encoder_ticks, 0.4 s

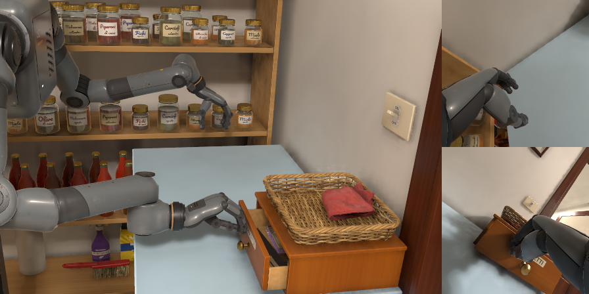R joints -2 45 -37 111 116 40 -79, 559 -207 66, 77 0 -64, 64 2 77, 0, tips 17 40 123, 24 52 124, 6 48 123, -13 51 121. L joints 8 34 -8 105 21 -72 26, 586 343 127, 0 -1 -100, -99 -12 0, 62, tips 17 -7 123, 27 -86 124, 6 -86 125, -16 -86 121. Torso joints 688. Base. Camera 342 -1144 630, 17 92 -36, 99 -16 4
2026,2559,1629,3305,3368,2501,1154,0,17,40,123,24,52,124,6,48,123,-13,51,121,2144,2435,1955,3242,2291,1229,2338,62,17,-7,123,27,-86,124,6,-86,125,-16,-86,121,688,0,0,2048

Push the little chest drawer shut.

2075,2539,1630,3255,3393,2480,1144,0,17,43,123,24,51,124,6,50,124,-13,52,121,2146,2435,1954,3239,2292,1230,2338,62,17,-7,123,27,-86,124,6,-87,125,-16,-87,121,688,0,0,2048
